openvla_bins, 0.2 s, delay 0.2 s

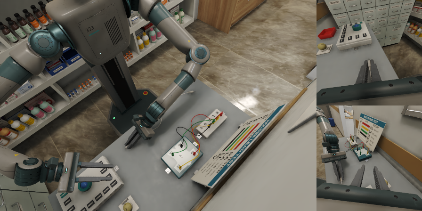R -193 263 657, 88 19 43, 7 86 -51, 33. L -159 212 894, -58 73 36, -57 -68 47, 11. Base. Camera 874, -11 -50 -86

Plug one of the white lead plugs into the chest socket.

128 128 128 128 128 128 67 129 122 120 127 136 128 0 128 128 128
